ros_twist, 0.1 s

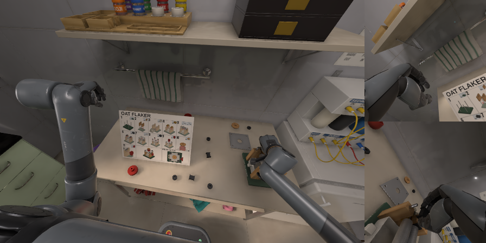R 537 -355 165, 25 -41 -88, 97 7 24, 23, tips 16 28 123, 25 67 125, 6 66 124, -13 42 57. L 499 421 404, 32 10 -94, -91 -24 -34, 14, tips 16 -31 123, 25 -62 124, 6 -62 124, -13 -40 66. Base. Camera 129 12 736, 68 11 -73, 16 -99 0

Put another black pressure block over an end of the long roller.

right_twist: {linear: {x: -0.003, y: -0.010, z: -0.027}, angular: {x: 0.04, y: 0.01, z: 0.05}}
right_gripper: {position: 0.008}
right_thumb: {thumb_x: 0.000, thumb_y: 0.000, thumb_z: 0.000}
right_index: {index_x: 0.000, index_y: 0.000, index_z: 0.000}
right_middle: {middle_x: 0.000, middle_y: 0.000, middle_z: 0.000}
right_ring: {ring_x: 0.000, ring_y: 0.000, ring_z: 0.000}
left_twist: {linear: {x: 0.000, y: 0.000, z: 0.000}, angular: {x: 0.00, y: 0.00, z: 0.00}}
left_gripper: {position: 0.014}
left_thumb: {thumb_x: 0.000, thumb_y: 0.000, thumb_z: 0.000}
left_index: {index_x: 0.000, index_y: 0.000, index_z: 0.000}
left_middle: {middle_x: 0.000, middle_y: 0.000, middle_z: 0.000}
left_ring: {ring_x: 0.000, ring_y: 0.000, ring_z: 0.000}
cmd_vel: {linear: {x: 0.000, y: 0.000}, angular: {z: 0.00}}
